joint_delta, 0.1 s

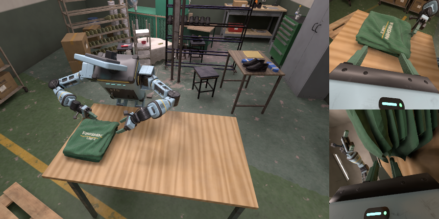R joints 75 72 -71 134 117 -12 -145, 402 -119 68, 30 91 -27, -10 -25 -96, 32. L joints 119 51 -77 87 -49 65 -54, 585 171 201, 7 -82 -57, -100 -9 1, 89. Torso joints 339. Base. Camera 1344 569 1045, -75 -10 -65, -14 99 1

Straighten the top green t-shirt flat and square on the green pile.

R505500499500497497505494
